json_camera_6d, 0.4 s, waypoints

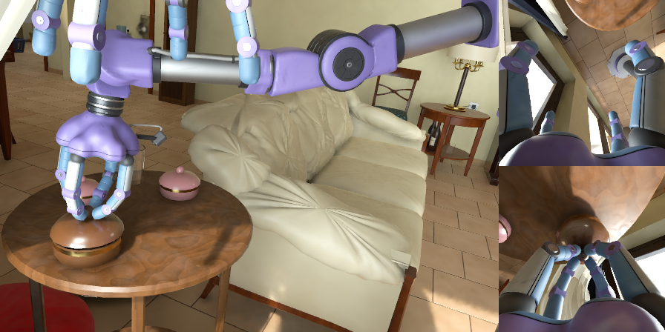R -295 75 721, -25 93 26, -20 21 -96, 18, tips 0 -17 178, 19 1 178, 0 21 179, -19 0 178. L -108 -115 401, -11 93 35, 16 -33 93, 195, tips 0 110 179, 110 0 179, 0 -110 179, -110 0 179. Camera 452, 11 -93 -35
{"right": {"position": [-0.295, 0.075, 0.721], "rotation": [0.947, 0.292, -0.134, -0.200, 0.210, -0.957], "gripper": 0.018, "thumb": [0.000, -0.017, 0.178], "index": [0.019, 0.001, 0.178], "middle": [0.000, 0.021, 0.179], "ring": [-0.019, 0.000, 0.178]}, "left": {"position": [-0.108, -0.115, 0.401], "rotation": [-0.981, -0.160, 0.107, 0.156, -0.334, 0.930], "gripper": 0.195, "thumb": [0.000, 0.110, 0.179], "index": [0.110, 0.000, 0.179], "middle": [0.000, -0.110, 0.179], "ring": [-0.110, 0.000, 0.179]}}

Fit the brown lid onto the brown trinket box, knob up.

{"right": {"position": [-0.296, 0.084, 0.725], "rotation": [0.947, 0.293, -0.133, -0.200, 0.210, -0.957], "gripper": 0.003, "thumb": [0.000, 0.003, 0.166], "index": [-0.007, 0.001, 0.162], "middle": [-0.001, -0.010, 0.160], "ring": [0.009, 0.001, 0.160]}, "left": {"position": [-0.107, -0.115, 0.401], "rotation": [-0.981, -0.159, 0.107, 0.156, -0.335, 0.929], "gripper": 0.195, "thumb": [0.000, 0.110, 0.179], "index": [0.110, 0.000, 0.179], "middle": [0.000, -0.110, 0.179], "ring": [-0.110, 0.000, 0.179]}}
